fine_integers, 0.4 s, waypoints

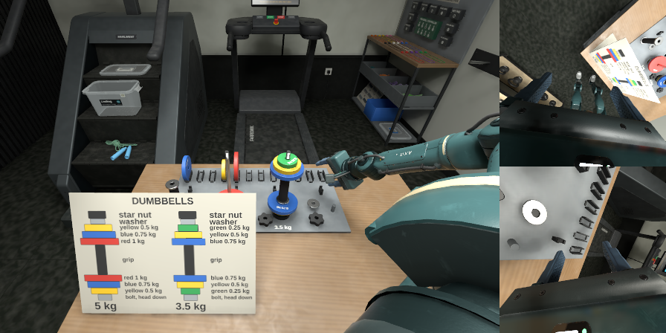R 458 -635 117, 71 -16 -69, 71 14 69, 71. L 547 180 496, 0 0 -100, 0 -100 0, 110. Base. Head -36 39. Camera 98 -51 657, 63 -46 -63, -59 -81 0
45825,-63476,11740,16246,17538,5110,7106,54679,17969,49573,-31415,3,0,11000,0,0,0,-6326,6765

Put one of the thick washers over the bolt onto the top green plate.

46703,-61791,11196,21068,17323,5734,7106,54691,17964,49595,-31417,7,9,11000,3,2,-3,-6331,6766
